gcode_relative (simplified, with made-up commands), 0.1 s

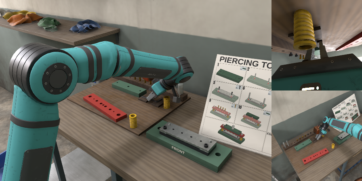R 811 -118 36, 21 64 -74, -95 32 0, 18. Base. Camera -111 -486 572, 81 39 -45, 40 -91 -6

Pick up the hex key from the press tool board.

G91 G1 X-0.4 Y0.0 Z-1.2
